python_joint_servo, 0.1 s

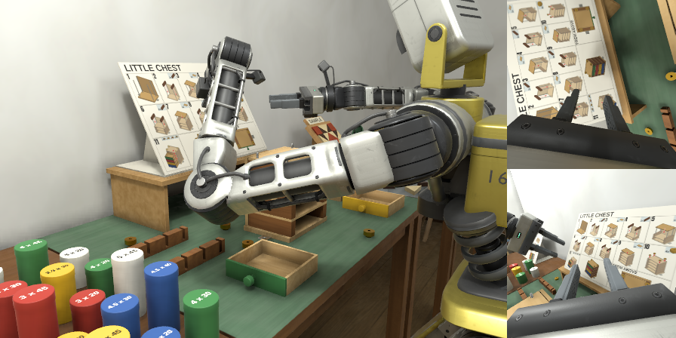R joints 98 64 -91 130 19 -27 -112, 495 -99 296, 78 62 -5, 62 -76 18, 44. L joints 68 24 -31 107 49 -96 103, 549 100 278, 70 -37 -61, -45 43 -78, 44. Torso joints 335. Base. Camera -141 825 383, 59 -77 -23, -79 -61 0
right.servo_j([1.716, 1.123, -1.586, 2.261, 0.326, -0.475, -1.957])
right.gripper.move(0.044)
left.servo_j([1.185, 0.417, -0.534, 1.864, 0.853, -1.670, 1.797])
left.gripper.move(0.044)
torso.move(0.335)
base.move(0.000, 0.000, 0.000)

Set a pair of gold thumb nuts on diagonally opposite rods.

right.servo_j([1.611, 1.032, -1.517, 2.172, 0.128, -0.222, -1.964])
left.servo_j([1.320, 0.443, -0.553, 1.538, 1.020, -1.784, 1.521])
